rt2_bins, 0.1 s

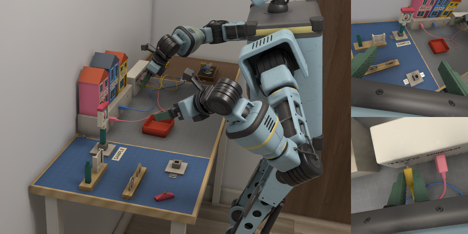R 542 -188 57, 48 -1 -88, -2 -100 -1, 13. L 278 495 273, 68 -54 -50, -56 -82 12, 110. Base. Camera 64 1714 836, 15 -89 -43, -98 -20 7

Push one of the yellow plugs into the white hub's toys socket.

0 133 128 127 128 128 128 254 128 128 128 128 128 128 0 128 128 128
